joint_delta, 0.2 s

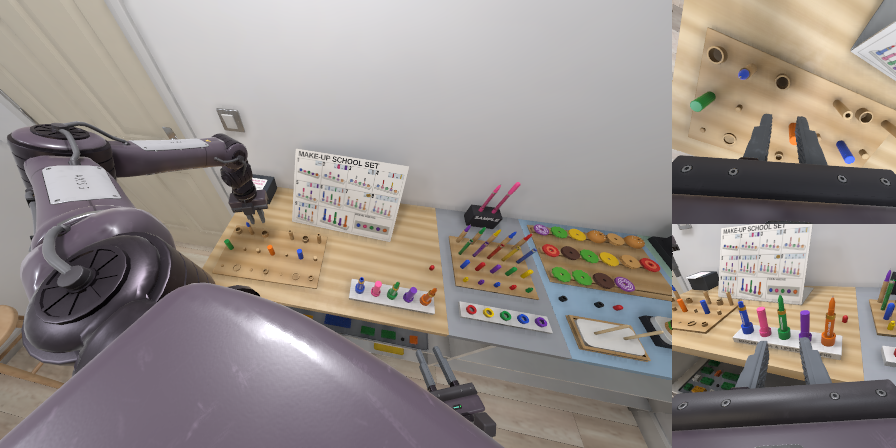R joints 24 63 -113 114 55 9 -144, 302 -102 143, 71 67 -22, 69 -73 0, 33. L joints 94 84 -123 84 -62 4 -47, 372 551 138, 0 -1 -100, 68 -74 0, 26. Torso joints 883. Base. Head 34 53. Camera 115 43 766, 50 33 -80, 55 -83 0

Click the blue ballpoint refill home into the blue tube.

L474487497413521543439500 B500500500
